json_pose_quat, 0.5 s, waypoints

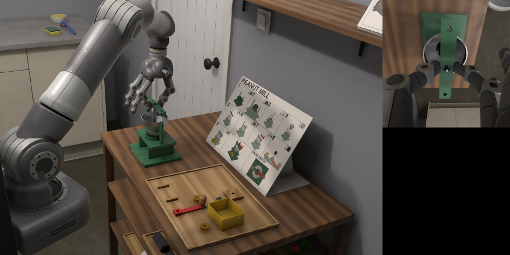R 656 217 214, -5 3 -100, -93 35 5, 17, tips 0 -21 175, 30 95 177, 0 20 177, -30 95 176. Camera -350 -863 855, 67 60 -45, 68 -73 4
{"arm": {"position": [0.656, 0.217, 0.214], "rotation": [0.013, 0.569, -0.822, -0.024], "gripper": 0.017, "thumb": [0.000, -0.021, 0.175], "index": [0.030, 0.095, 0.177], "middle": [0.000, 0.020, 0.177], "ring": [-0.030, 0.095, 0.176]}}

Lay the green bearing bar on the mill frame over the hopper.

{"arm": {"position": [0.655, 0.217, 0.202], "rotation": [0.015, 0.573, -0.819, -0.020], "gripper": 0.003, "thumb": [0.000, 0.002, 0.165], "middle": [0.000, -0.015, 0.160], "ring": [-0.030, 0.094, 0.176]}}
